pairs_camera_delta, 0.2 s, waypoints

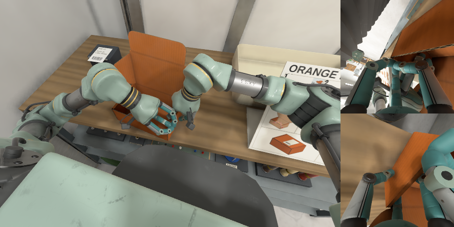R 27 10 580, -22 46 86, -88 -47 3, 18, tips 0 -16 147, 15 9 147, -15 10 147. L 2 42 507, 68 51 53, -52 -18 84, 0, tips 0 -1 136, 5 -8 142, -5 -8 142. Base. Head 19 55. Camera 1363, 0 -57 -82

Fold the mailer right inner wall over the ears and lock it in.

R: position x=+3 y=-10 z=-16 rotation rx=-0.1 ry=+0.0 rz=+0.0 grip=-1 thumb thumb_x=+0 thumb_y=+0 thumb_z=+0 index index_x=-1 index_y=-1 index_z=-1 middle middle_x=+0 middle_y=-1 middle_z=+0 | L: position x=-2 y=+6 z=+7 rotation rx=-0.7 ry=-0.5 rz=+0.3 grip=+26 thumb thumb_x=+0 thumb_y=-12 thumb_z=-9 index index_x=-25 index_y=+23 index_z=-27 middle middle_x=+25 middle_y=+23 middle_z=-27
